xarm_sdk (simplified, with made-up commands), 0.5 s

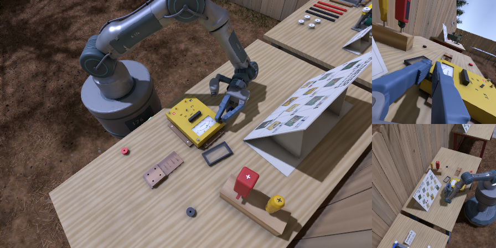R 488 214 63, 34 -93 -11, -94 -34 3, 8. Base. Camera 791 -85 697, -49 25 -84, 62 78 -13
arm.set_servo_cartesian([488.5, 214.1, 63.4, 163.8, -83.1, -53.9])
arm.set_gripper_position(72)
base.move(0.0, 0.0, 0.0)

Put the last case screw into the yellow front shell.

arm.set_servo_cartesian([487.8, 213.9, 63.0, 167.3, -83.1, -57.4])
arm.set_gripper_position(120)
